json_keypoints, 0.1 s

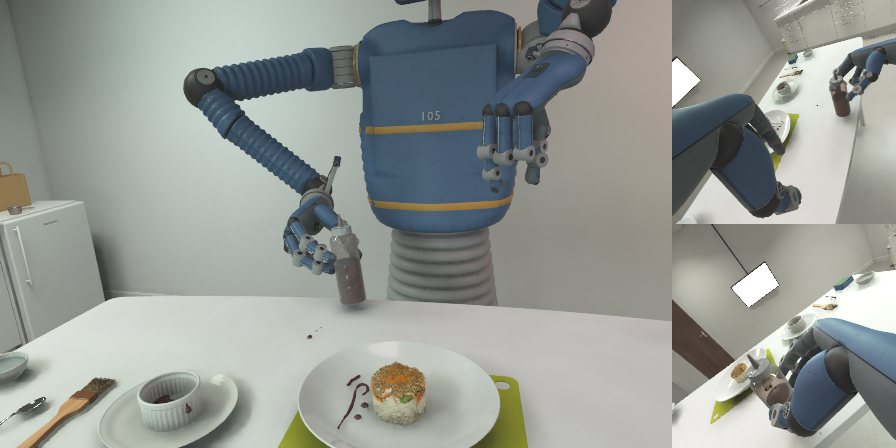R 598 -143 117, 48 76 -43, 84 -54 -2, 46, tips 27 39 197, 42 113 200, 10 109 198, -18 69 90. L 586 212 286, 0 0 -100, -73 68 0, 41, tips 26 -28 198, 27 -121 200, 11 -70 119, -18 -64 106. Camera 1528 185 447, -91 -33 -25, -32 95 -7
{"right": {"points": [539.7, -235.0, 167.8, 570.1, -125.5, 117.1, 625.5, -161.2, 116.1], "thumb": [26.7, 39.2, 197.4], "index": [41.9, 113.5, 200.2], "middle": [10.3, 108.6, 198.5], "ring": [-18.5, 69.0, 89.6]}, "left": {"points": [585.7, 212.3, 405.8, 563.6, 233.0, 285.7, 608.2, 191.2, 285.8], "thumb": [26.2, -28.5, 197.7], "index": [26.8, -121.1, 199.8], "middle": [10.6, -69.9, 119.5], "ring": [-18.4, -64.4, 106.2]}}

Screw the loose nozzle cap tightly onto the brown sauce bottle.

{"right": {"points": [539.8, -235.0, 168.0, 576.5, -130.0, 116.3, 619.4, -157.7, 115.7], "thumb": [31.6, 66.5, 190.2], "index": [39.9, 94.1, 195.3], "middle": [10.7, 101.4, 196.4], "ring": [-18.4, 69.0, 89.5]}, "left": {"points": [585.6, 212.1, 405.9, 563.4, 232.8, 285.9, 608.0, 191.1, 286.0], "thumb": [26.5, -28.4, 197.8], "index": [26.7, -120.5, 199.8], "middle": [10.5, -70.3, 119.1], "ring": [-18.4, -64.6, 105.6]}}
